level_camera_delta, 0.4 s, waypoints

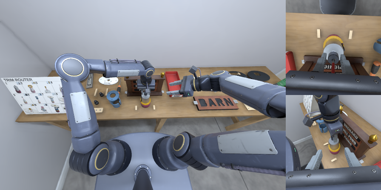R 160 440 337, -73 62 29, 37 0 93, 60. L 21 564 393, 1 100 1, -100 1 2, 37. Base. Head -3 56. Camera 728, 0 83 55, 100 0 0

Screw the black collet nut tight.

R500500500500500500500 L500500499501403500500 B500500500
